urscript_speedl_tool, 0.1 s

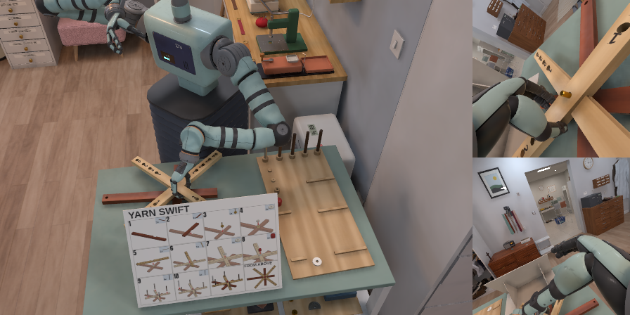R -321 687 1159, 74 42 -52, -56 -4 -83, 81, tips 13 -10 103, 18 89 104, 3 90 105. L -184 1126 940, 16 98 -13, 64 0 76, 26, tips 12 -20 104, 19 -58 106, 5 -58 105. Base. Camera 1185, 0 72 70, 100 1 0

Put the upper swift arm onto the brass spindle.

speedl(in_tool([0.000, 0.000, 0.000, 0.00, 0.00, 0.00]), a=5) # right
rq_move(0) # right
set_thumb([0.000, 0.000, 0.000]) # right
set_index([0.000, 0.000, 0.000]) # right
set_middle([0.000, 0.000, 0.000]) # right
speedl(in_tool([0.003, -0.005, 0.006, -0.01, 0.06, 0.00]), a=5) # left
rq_move(220) # left
set_thumb([0.000, 0.000, 0.000]) # left
set_index([0.000, 0.000, 0.000]) # left
set_middle([0.000, 0.000, 0.000]) # left
set_base([0.000, 0.000, 0.00])
